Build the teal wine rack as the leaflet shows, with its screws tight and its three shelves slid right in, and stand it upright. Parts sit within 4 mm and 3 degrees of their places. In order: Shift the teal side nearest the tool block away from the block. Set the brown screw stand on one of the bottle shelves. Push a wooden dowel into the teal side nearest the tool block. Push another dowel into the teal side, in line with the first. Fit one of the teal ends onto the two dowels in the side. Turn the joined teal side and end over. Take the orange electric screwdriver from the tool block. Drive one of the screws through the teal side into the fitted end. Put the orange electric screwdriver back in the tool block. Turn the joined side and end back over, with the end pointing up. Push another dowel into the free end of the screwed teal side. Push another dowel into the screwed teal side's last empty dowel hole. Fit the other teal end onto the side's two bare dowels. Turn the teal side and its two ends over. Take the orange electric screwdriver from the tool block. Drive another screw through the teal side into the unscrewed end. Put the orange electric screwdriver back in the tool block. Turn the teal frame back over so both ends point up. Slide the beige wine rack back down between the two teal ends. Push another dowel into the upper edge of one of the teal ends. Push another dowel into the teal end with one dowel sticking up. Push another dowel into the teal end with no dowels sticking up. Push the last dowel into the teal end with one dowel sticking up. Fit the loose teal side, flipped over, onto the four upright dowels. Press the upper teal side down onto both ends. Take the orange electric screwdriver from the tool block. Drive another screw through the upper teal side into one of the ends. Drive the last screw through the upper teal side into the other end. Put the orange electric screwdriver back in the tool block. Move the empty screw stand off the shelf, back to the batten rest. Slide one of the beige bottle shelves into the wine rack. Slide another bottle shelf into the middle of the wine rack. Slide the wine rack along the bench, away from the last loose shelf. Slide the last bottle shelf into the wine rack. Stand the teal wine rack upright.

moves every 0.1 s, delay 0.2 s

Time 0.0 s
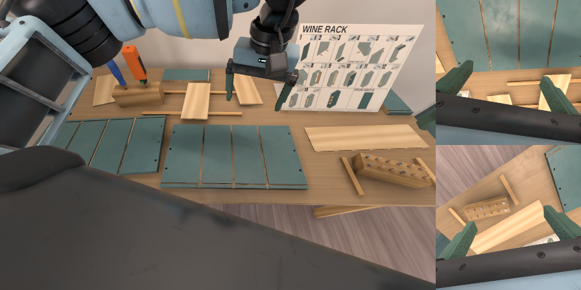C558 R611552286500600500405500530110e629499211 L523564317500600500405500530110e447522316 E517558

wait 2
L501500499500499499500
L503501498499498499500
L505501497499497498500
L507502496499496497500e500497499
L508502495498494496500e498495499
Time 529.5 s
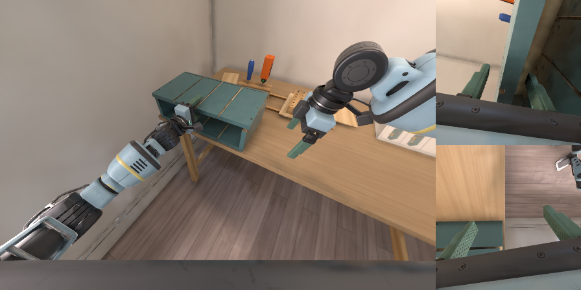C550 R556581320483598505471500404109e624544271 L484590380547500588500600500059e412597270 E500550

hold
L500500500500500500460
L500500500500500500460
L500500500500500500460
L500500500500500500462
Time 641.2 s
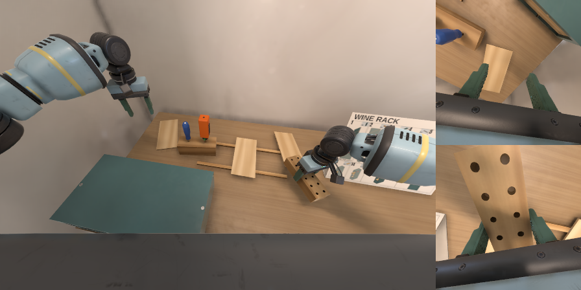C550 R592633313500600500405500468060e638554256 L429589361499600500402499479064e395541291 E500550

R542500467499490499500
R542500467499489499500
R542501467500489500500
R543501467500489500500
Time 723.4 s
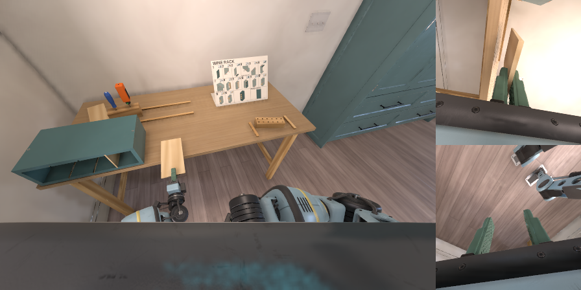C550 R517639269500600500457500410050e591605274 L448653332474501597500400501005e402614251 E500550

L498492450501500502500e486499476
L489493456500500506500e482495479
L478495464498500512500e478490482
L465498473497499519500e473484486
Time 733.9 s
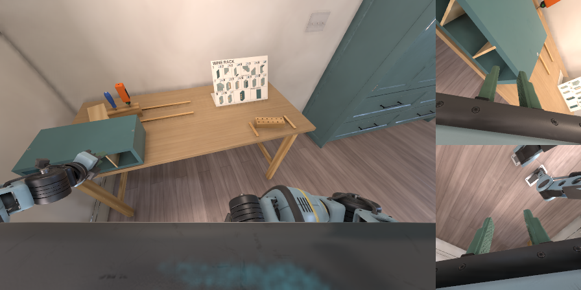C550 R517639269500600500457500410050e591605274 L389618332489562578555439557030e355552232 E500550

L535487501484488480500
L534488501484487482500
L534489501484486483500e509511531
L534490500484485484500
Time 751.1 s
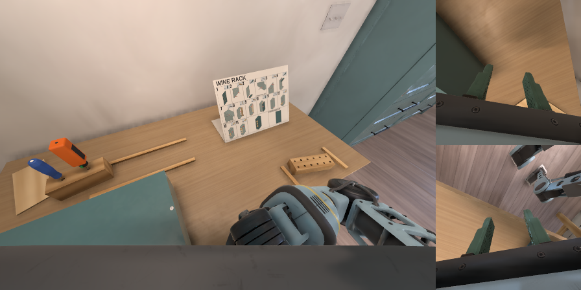C550 R517620255500600500457500410050e584595279 L337617244498599514402495521050e367523177 E500550

L485500512504473499500e495505506
L485500512505474499500
L485500513505474499500
L485500514504474499500
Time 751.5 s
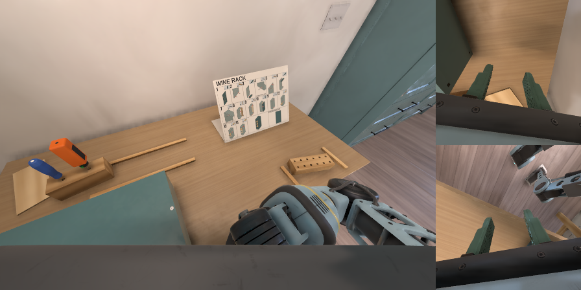C550 R517620255500600500457500410050e584595279 L331617250492598519402496481050e365525180 E500550

L485502517503476499500
L486505525503481500500
L487508535502486500500
L488511543501491500500
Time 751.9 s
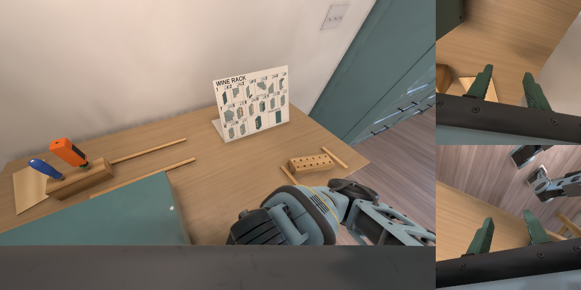C550 R517620255500600500457500410050e584595279 L324618256487597520415499447050e362526187 E500550

L488513548500495500500
L489514549500496501500
L489514550500495501500
L488514549500495501500
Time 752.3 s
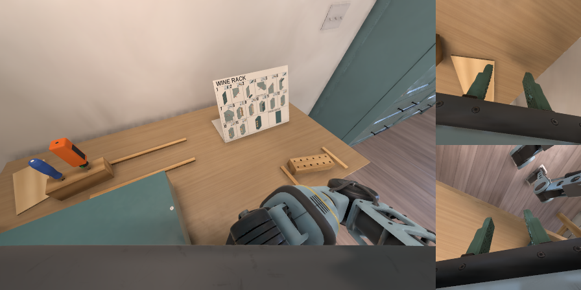C550 R517620255500600500457500410050e584595279 L319623275484597520422500437050e356535205 E500550

L488514549500496500500
L489514548501496500500
L490513545501496501500
L492509533500497501500
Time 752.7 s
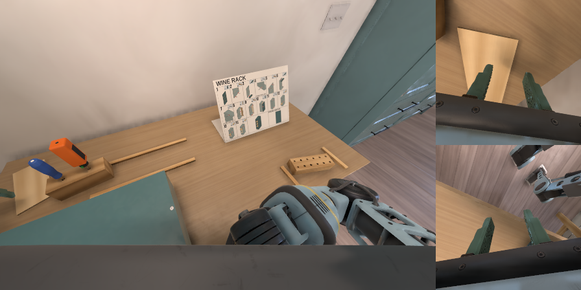C550 R517620255500600500457500410050e584595279 L314629296483597518427500432050e355547225 E500550

L495505521
L497502510500499501500
hold
L499499500
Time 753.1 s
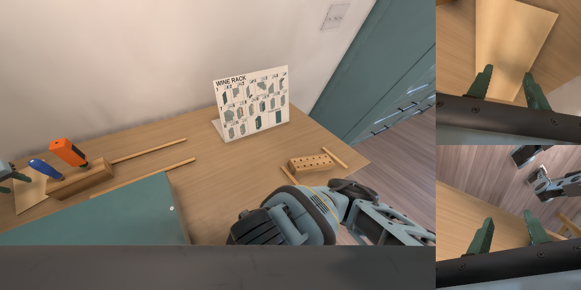C550 R517620255500600500457500410050e584595279 L312633309482597518430500429050e357553236 E500550

hold
L500500500
L500504500
L501508501
L502512502
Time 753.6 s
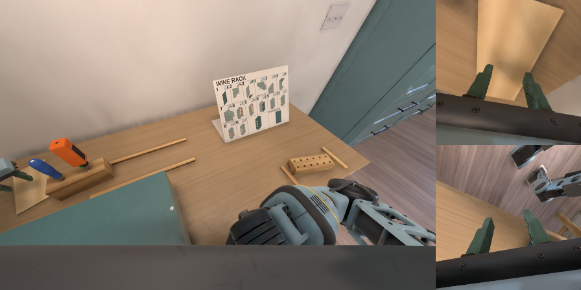C550 R517620255500600500457500410050e584595279 L311633309481597518430500428050e358553237 E500550

L502513502
L502511502
L501509501
L501506501
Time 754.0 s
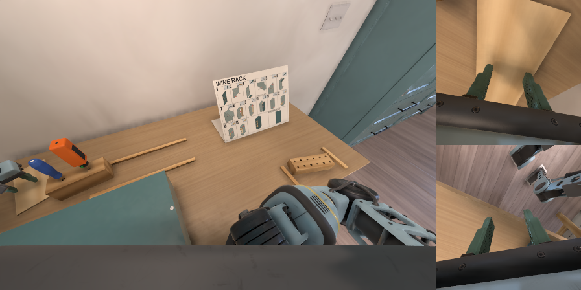C550 R517620255500600500457500410050e584595279 L312638310482597518430500428050e358556239 E500550

hold
hold
hold
L500500500
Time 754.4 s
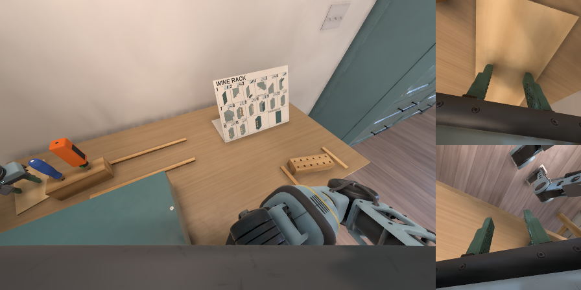C550 R517620255500600500457500410050e584595279 L312640310482597518430500428050e359556239 E500550

L500502500
L500503500
L500504500
L500504500e500499504
L500504500
L500504500
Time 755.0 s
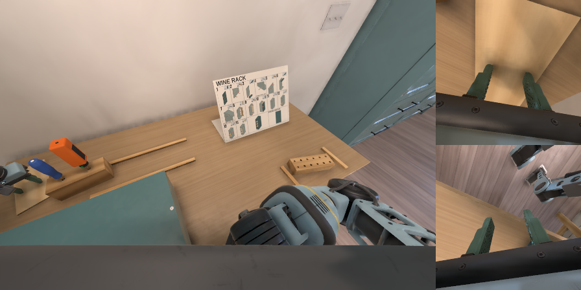C550 R517620255500600500457500410050e584595279 L312641310482597518430500428050e359557240 E500550

L500505500
L500500500
hold
hold
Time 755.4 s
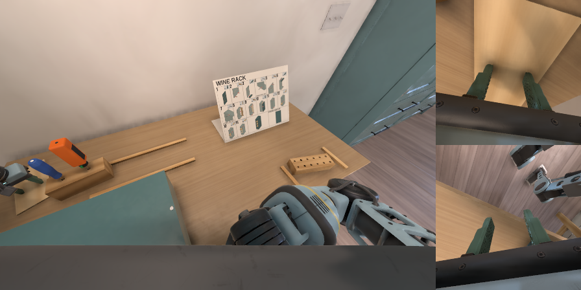C550 R517620255500600500457500410050e584595279 L312642311482597518430500428050e359556241 E500550

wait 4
L500502500
L500504500
L500507500
hold
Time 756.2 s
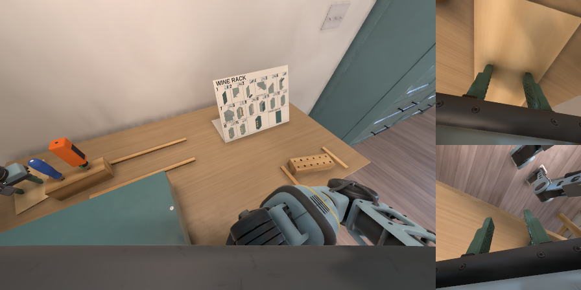C550 R517620255500600500457500410050e584595279 L312642310482597518430500428050e359557241 E500550

L500507499500501500500
L500507496
L501506489499503500500
L502506480499504500500
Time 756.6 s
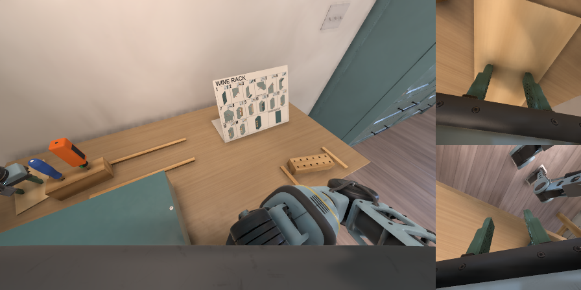C550 R517620255500600500457500410050e583595279 L312642310481596519430501429050e358556240 E500550

L502506473499504499500
L502506470499505499500
L502505470499505500500
L503505470499505500500
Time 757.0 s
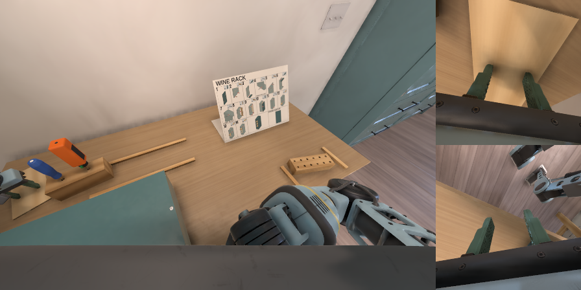C550 R517620255500600500457500410050e584595279 L313642303482596520426500433050e356552231 E500550

L503506470499506499500
L503506470499506499500
L504506471498505499500
L505505471498505499500
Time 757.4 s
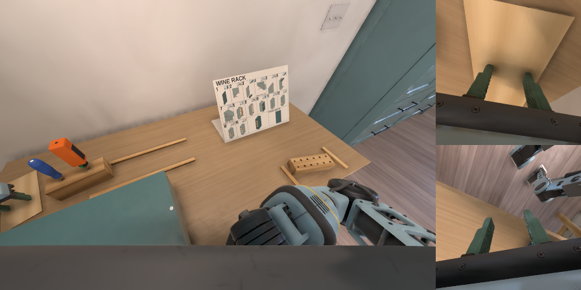C550 R517620255500600500457500410050e584595279 L314642291484596522421501439050e354546222 E500550

L506505470499505500500
L507506471499505500500
L509506471499505499500
L509505471498506499500
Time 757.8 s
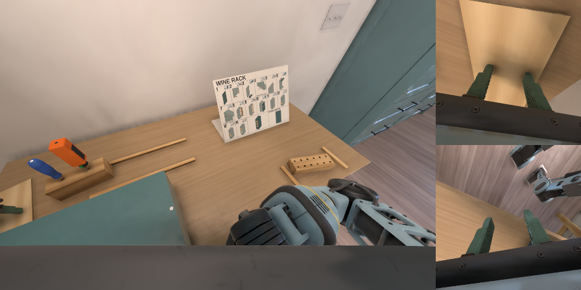C550 R517620255500600500457500410050e584595279 L316642280485596523417500444050e354540214 E500550

L509506471498506500500
L509506472499505500500
L509506471499505500500
L509505470498505499500
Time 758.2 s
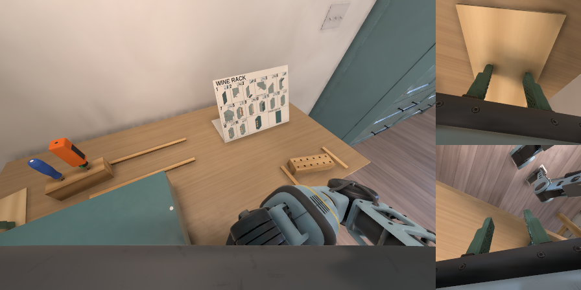C550 R517620255500600500457500410050e584595279 L319641269487596524413500451050e355534208 E500550

L510505470498504499500
L510505473499503500500
L512505473
L513505472
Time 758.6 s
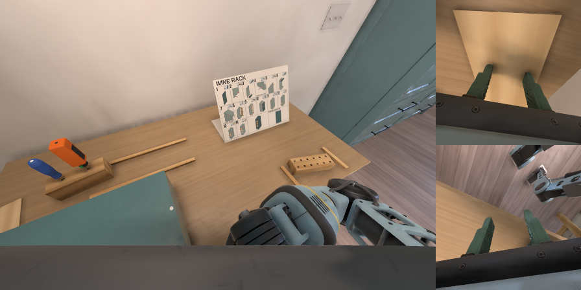C550 R517620255500600500457500410050e584595279 L323641258488596525410500456050e357529202 E500550

L513505472
L512505473
L512505473
L513505473
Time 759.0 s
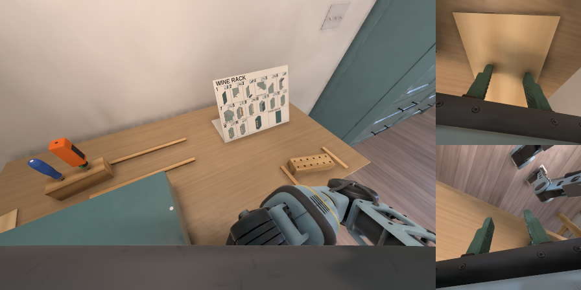C550 R517620255500600500457500410050e584595279 L328641247488596525410500457050e359524197 E500550

L513505472
L513505472
L513505472
L513505473
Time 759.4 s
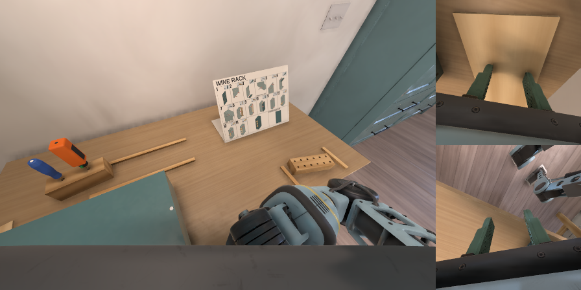C550 R517620255500600500457500410050e584595279 L332641237488596525410500457050e361520193 E500550

L513504473
L513505472
L512505473
L512504472
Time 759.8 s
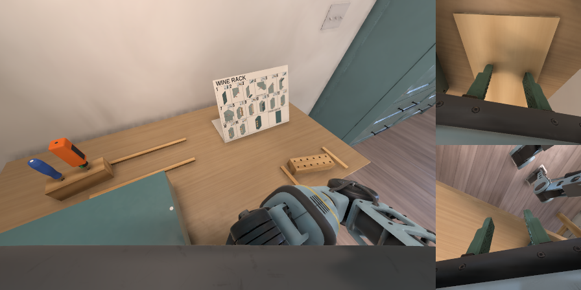C550 R517620255500600500457500410050e584595279 L338641226488596525410500456050e364517189 E500550

L512504472
L512504472
L512504473
L512504473
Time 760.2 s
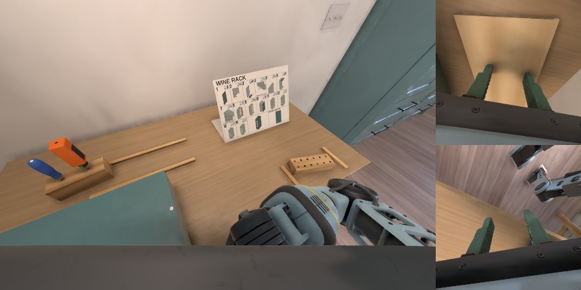C550 R517620255500600500457500410050e584595279 L343641216488596525410500456050e367516182 E500550

L512504472
L513504472
L513504472
L512504473
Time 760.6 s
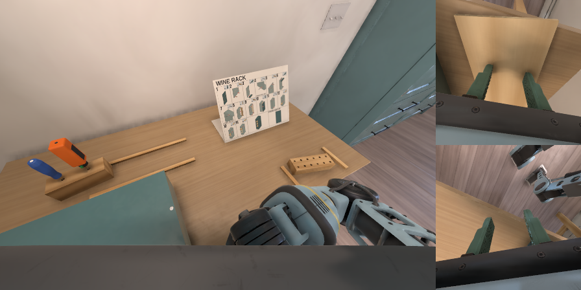C550 R517620255500600500457500410050e584595279 L348641205488596525410500457050e374516170 E500550

L510504477
L507503484
L504503490
L501503495499500499500
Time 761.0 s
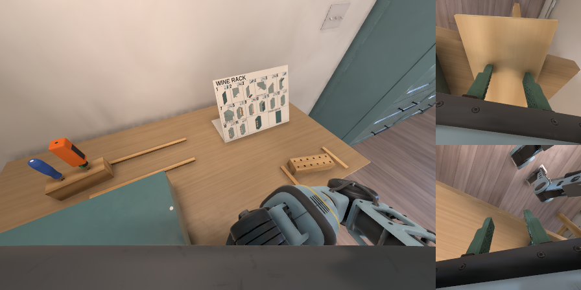C550 R517620255500600500457500410050e584595279 L352641196488596525410500457050e382518160 E500550

hold
hold
L500497499e496493507
L501489499
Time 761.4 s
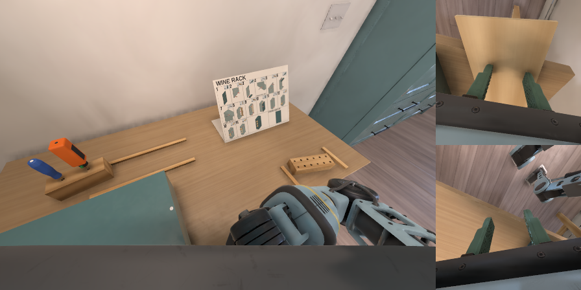C550 R517620255500600500457500410050e584595279 L353641195489596524410500457050e383519158 E500550

L501476500e511480499
L501467500e514472501
L501472501e508473508
L500482501e503480511
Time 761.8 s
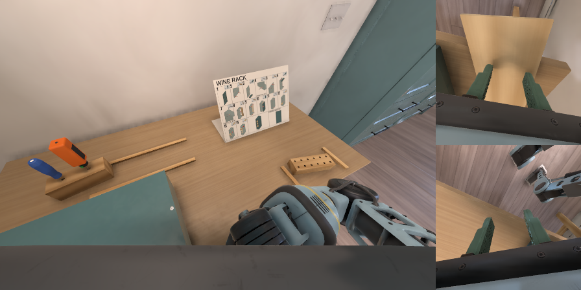C550 R517620255500600500457500410050e584595279 L353634194489597524410500457050e387510160 E500550

L499491501
L500497500
hold
hold
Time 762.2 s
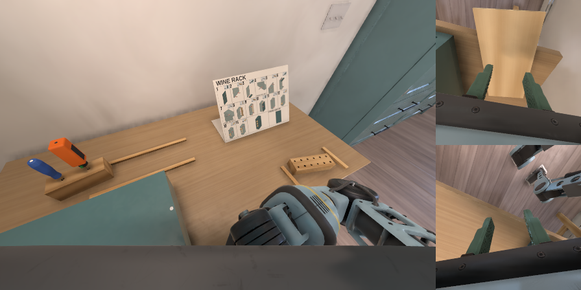C550 R517620255500600500457500410050e584595279 L353627194489597523410500457050e388504162 E500550

L500494500e498491508
L500487500e498482515
L500484500e499480517
L500484500e500481517
